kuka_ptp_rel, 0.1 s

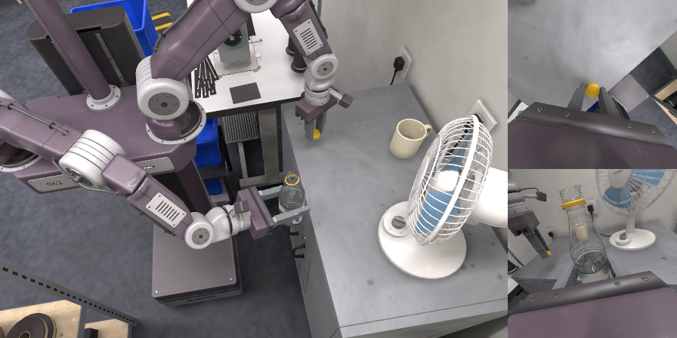R joints -57 86 56 115 53 36, 247 452 119, -26 93 -26, 96 27 0, 58. L joints 96 43 111 -1 25 116, 23 550 87, -1 1 -100, 51 -86 -1, 30. Torso joints 808. Camera 625 354 855, -55 0 -83, 14 99 -9

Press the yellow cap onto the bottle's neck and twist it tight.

R: PTP_REL {A1 0.00, A2 -0.02, A3 0.05, A4 0.02, A5 0.01, A6 -0.03}
R: GRIP(51.9)
L: PTP_REL {A1 -2.46, A2 -4.09, A3 1.74, A4 0.00, A5 2.35, A6 2.45}
L: GRIP(20.5)
